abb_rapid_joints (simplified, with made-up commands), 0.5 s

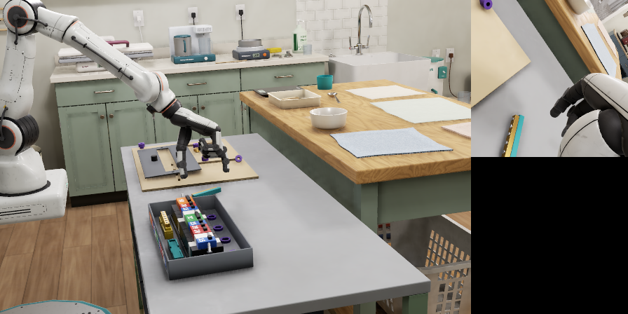R joints 22 9 118 16 18 -57, 610 -199 87, 3 -28 -96, 99 13 -1, 75, tips 21 1 177, 22 131 178, 9 62 105, -14 57 94, -31 55 84. Torso joints 405. Base. Camera 339 -1883 605, 20 94 -27, 97 -23 -5
MoveAbsJ [21.7,8.7,118.0,16.3,17.5,-57.1], v10, fine, tool0;
g_MoveTo 74.6;
Set_thumb [21.2,1.0,176.6];
Set_index [21.6,131.4,177.9];
Set_middle [9.3,62.4,105.3];
Set_ring [-14.2,57.3,93.7];
Set_little [-30.6,55.1,84.5];
Set_torso [405.4];
Set_base [0.0,0.0,0.0];

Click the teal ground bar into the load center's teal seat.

MoveAbsJ [23.7,9.4,120.6,49.4,22.2,-107.9], v300, fine, tool0;
g_MoveTo 74.5;
Set_thumb [21.3,1.2,176.6];
Set_index [21.6,131.6,177.9];
Set_middle [9.3,62.3,105.4];
Set_ring [-14.2,57.3,93.8];
Set_little [-30.2,55.1,84.5];
